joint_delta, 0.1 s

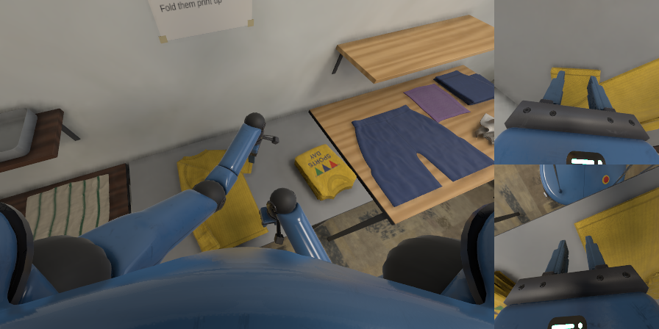R joints -30 -19 129 5 -110 20, 271 -88 74, -3 7 -100, -19 98 7, 35. L joints -26 34 62 0 -96 99, 577 -29 70, -1 0 -100, -96 29 1, 44. Torso joints 672. Base. Head 0 60. Camera 97 0 821, 50 0 -87, 0 -100 0

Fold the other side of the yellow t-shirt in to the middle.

R455499497481504488500 L505509485498511522500 B500500500
